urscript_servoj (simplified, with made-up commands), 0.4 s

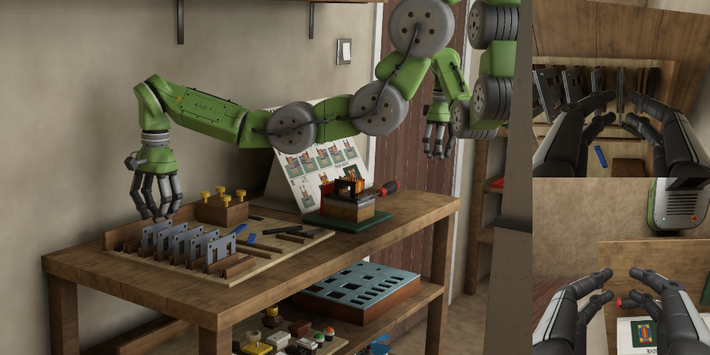R joints 50 -19 72 64 74 -163 -67, 333 -497 136, 0 0 -100, 0 100 0, 22, tips 18 -19 146, 18 19 147, -18 19 147, -18 -19 146. L joints 19 24 37 44 49 -133 -146, 589 377 95, 0 0 -100, 100 7 0, 14, tips 18 15 146, 18 -15 147, -18 -15 147, -18 15 147. Torso joints 770. Base. Camera -526 1487 536, 58 -78 -22, -80 -60 2
right: servoj([0.8746, -0.3234, 1.2618, 1.1199, 1.2852, -2.8453, -1.1672])
right: rq_move(211)
right: set_thumb([0.018, -0.019, 0.146])
right: set_index([0.018, 0.019, 0.147])
right: set_middle([-0.018, 0.019, 0.147])
right: set_ring([-0.018, -0.019, 0.146])
left: servoj([0.3394, 0.4241, 0.6442, 0.7639, 0.8498, -2.3167, -2.5568])
left: rq_move(226)
left: set_thumb([0.018, 0.015, 0.146])
left: set_index([0.018, -0.015, 0.147])
left: set_middle([-0.018, -0.015, 0.147])
left: set_ring([-0.018, 0.015, 0.147])
set_torso([0.770])
set_base([0.000, 0.000, 0.0000])

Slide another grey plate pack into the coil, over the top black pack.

left: servoj([0.3417, 0.4325, 0.5874, 0.7696, 0.8116, -2.2458, -2.6134])
left: set_index([0.018, -0.016, 0.147])
left: set_ring([-0.018, 0.016, 0.147])
set_base([0.000, 0.000, 0.0002])
